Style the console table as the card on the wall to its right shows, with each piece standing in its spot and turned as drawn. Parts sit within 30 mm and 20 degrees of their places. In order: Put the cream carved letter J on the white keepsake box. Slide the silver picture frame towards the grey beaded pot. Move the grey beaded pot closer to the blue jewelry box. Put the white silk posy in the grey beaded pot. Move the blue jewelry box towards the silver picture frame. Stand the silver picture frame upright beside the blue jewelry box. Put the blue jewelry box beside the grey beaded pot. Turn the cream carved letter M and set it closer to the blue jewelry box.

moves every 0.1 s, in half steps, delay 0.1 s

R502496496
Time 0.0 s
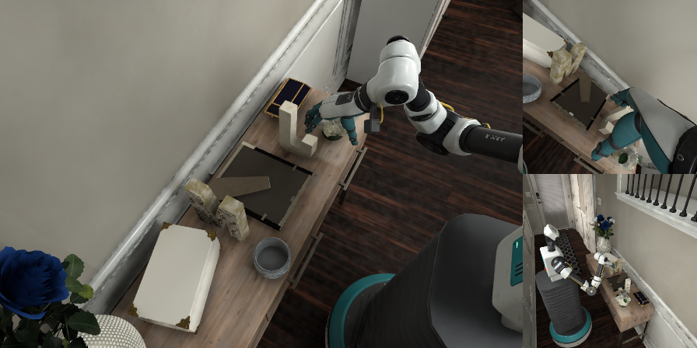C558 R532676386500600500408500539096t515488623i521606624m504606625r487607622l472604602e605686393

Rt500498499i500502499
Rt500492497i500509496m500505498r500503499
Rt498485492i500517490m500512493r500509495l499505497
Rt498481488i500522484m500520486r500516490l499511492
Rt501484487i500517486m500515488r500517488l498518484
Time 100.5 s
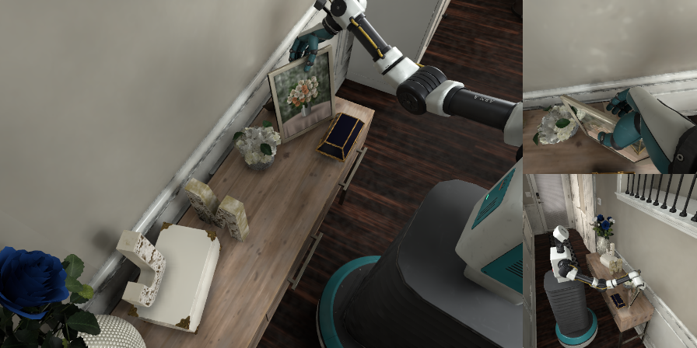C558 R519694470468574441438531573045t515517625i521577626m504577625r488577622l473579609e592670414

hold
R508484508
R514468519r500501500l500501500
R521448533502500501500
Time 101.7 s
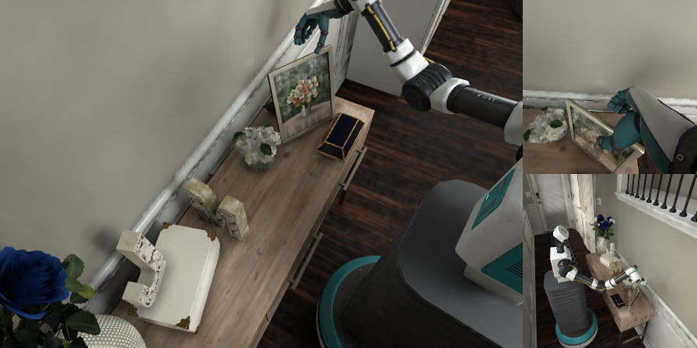C558 R524677472468586460430508571062t515508625i521586626m504586626r488586622l473587609e597672416

R512500444528496510500t500494500i500506500m500506500r500506500l500507498
R515504439528496512500t500494500i500506500m500506500r500506500l500505498
R520508432529498514500t500493500i500506500m500506500r500506500l500505498
R525514426530500517500t501494500i500506500m500506500r500506500l500504498
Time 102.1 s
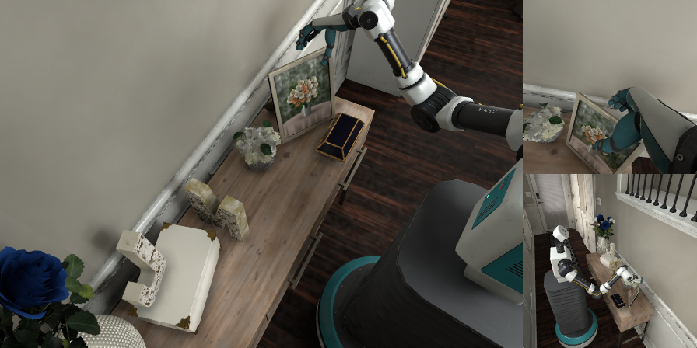C558 R526678463464590476428490569075t514502625i521592626m504592626r488593622l473594607e606686409

R528520423528500521500t501494500i500506500m500507500r500507500l500505498
R534524425526500522500t500494499i500506499m500506499r500506500l500504498
R539530427526502522500t500494499i500505499m501507500r500507500l499506497
R544540436525502519500t500494498i500506498m501507499r500507499l499505497
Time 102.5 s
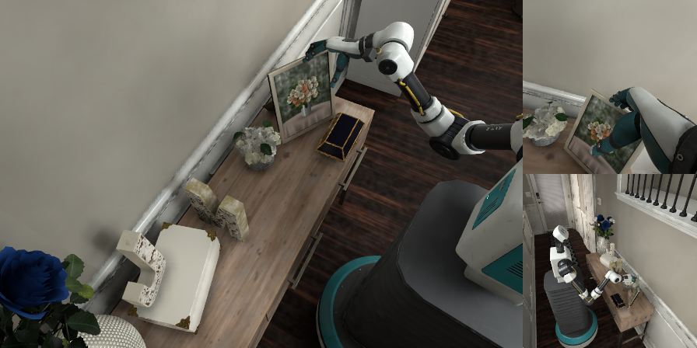C558 R533682447450587498432463563094t515493625i521601626m503601625r487602622l473599605e622702396

R548554442522500514500l499504497
R555576452523498507500t500492496i500507496m500507496r500507497l501504497
R557592461523498501500t500496498i500505497m500504498r500504498l500504498
R557604472522498494500t500494497i500509496m500505498r500505497l499510494
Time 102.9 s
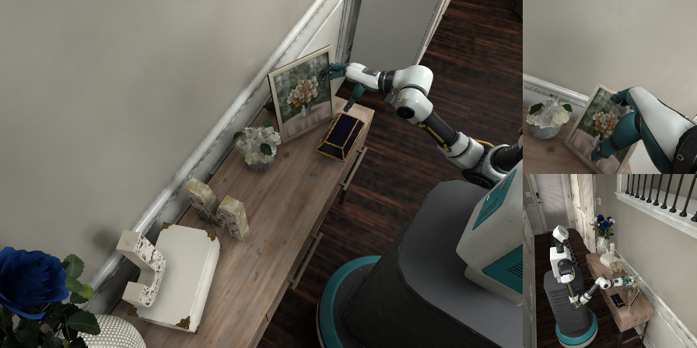C558 R543694435441580514437445555096t515486622i521606624m504609624r487609620l473603603e644710377

R557610478519498486500t502496498i500508496m500503499l498508495
R553604483516496483500l499504497
R547592485511496483500
R534568491507498488500t501500500
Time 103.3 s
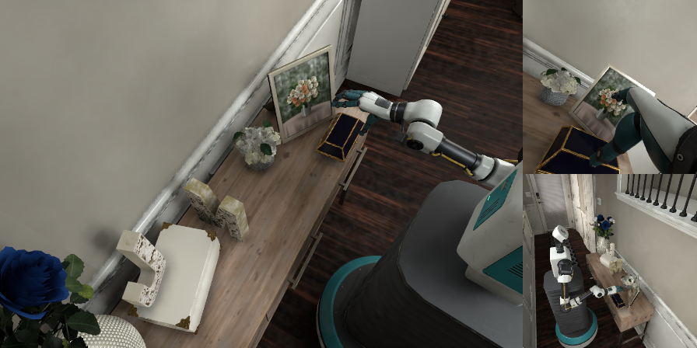C558 R556717431447581525432442545096t517480619i521612622m504613622r487614618l472611598e661709363

R522544494504498491500t498501500
R510520496
R501506498501500498500
R498498499
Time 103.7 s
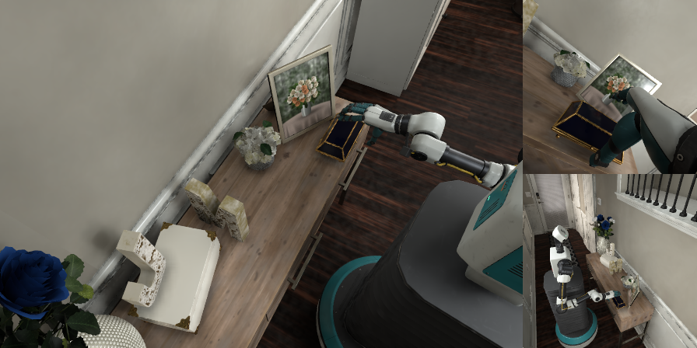C558 R562727429452584527428445542096t516481619i521611622m504614622r487614618l472610598e667707360

hold
hold
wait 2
R496500500
hold
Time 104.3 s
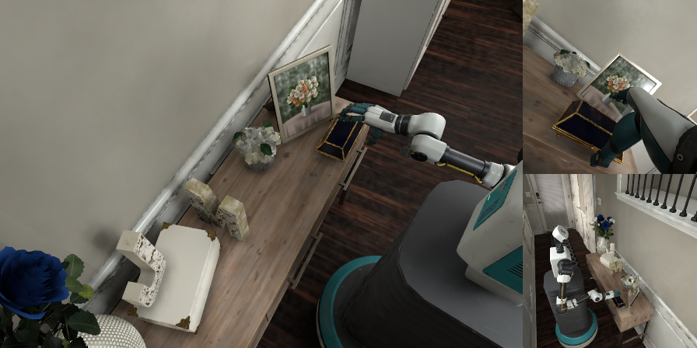C558 R562728429453584527428445542096t515481619i521611622m504614622r487614618l472611598e667707360

R496500500
hold
hold
R488512504
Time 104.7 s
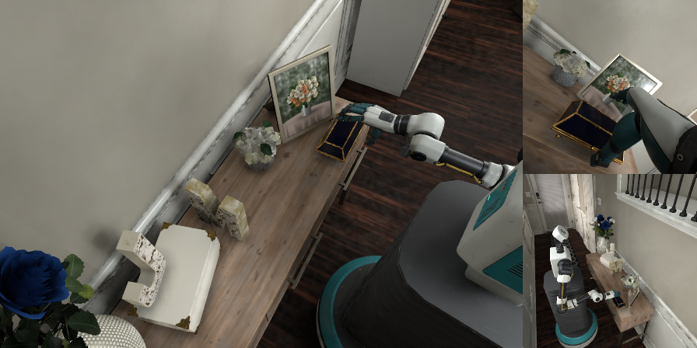C558 R562728430453584527428445542096t515481619i521611622m504614622r487614618l472611598e666708360

R479530509
R470546514
R467552517
R470546515
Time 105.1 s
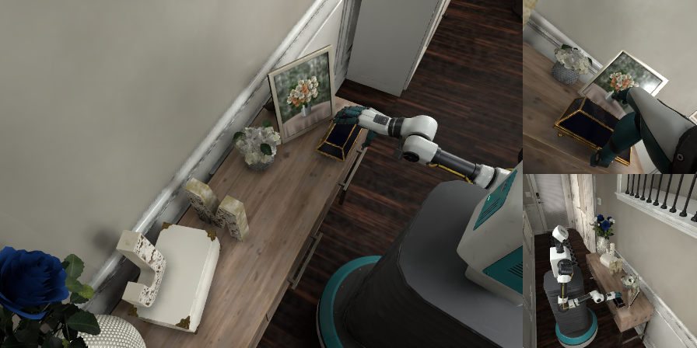C558 R558734431453584527428445542096t515481619i521611622m504614622r487614618l472611598e660710358

R478536512
R487520505
hold
R498498499
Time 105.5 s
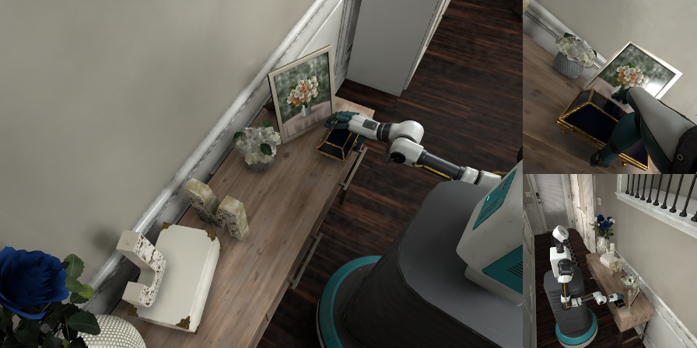C558 R553743434453584527428445542096t515481619i521611622m504614622r487614618l472611598e653713358

Rt500504502i500490503m500493503r500494503l500494504
Rt500511505i500483504m500487504r500488504l500490507
Rt500511505m500488503r500488504l500490506
Rt500510503i500490500m500489501r500490502l501492504
